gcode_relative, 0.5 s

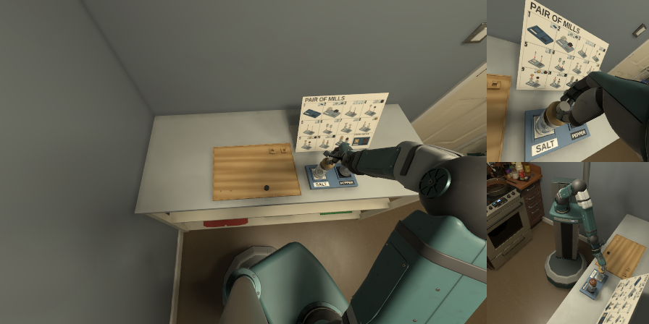R 494 391 184, -7 17 -98, 90 44 1, 19, tips 14 29 125, 24 63 125, 7 62 125. Base. Head 62 62. Camera -29 230 885, 22 42 -88, 88 -47 0

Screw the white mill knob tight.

G91 G1 X0.8 Y-1.4 Z-0.9 A15.8 B6.8 C-17.1 S4.1
M100 (middle) -0.2 -0.6 -0.8
